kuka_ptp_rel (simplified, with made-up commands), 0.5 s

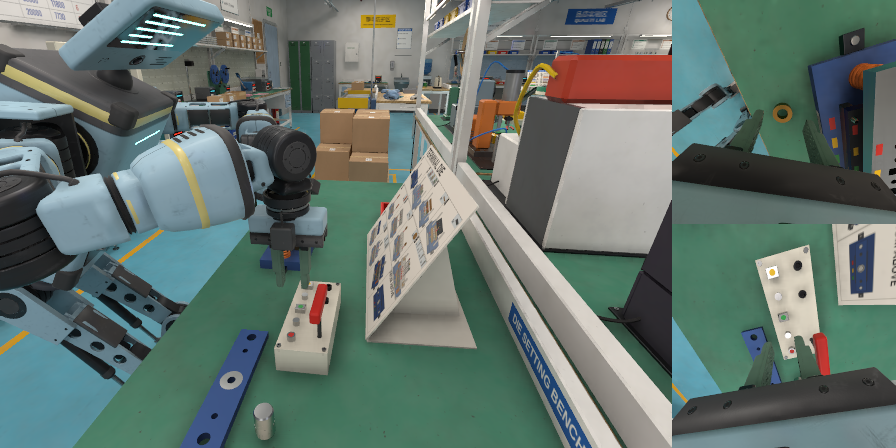R joints 116 69 -78 97 -90 97 -46, 504 -430 128, 1 1 -100, 96 -27 1, 30. L joints 120 16 -98 107 -93 82 136, 426 10 42, 0 0 -100, 71 -70 0, 56. Torso joints 366. Base. Camera 506 -919 449, 13 90 -42, 99 -14 0

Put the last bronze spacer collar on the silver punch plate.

R: PTP_REL {A1 -1.24, A2 0.57, A3 -0.41, A4 -1.85, A5 -0.87, A6 -1.07, A7 -2.88}
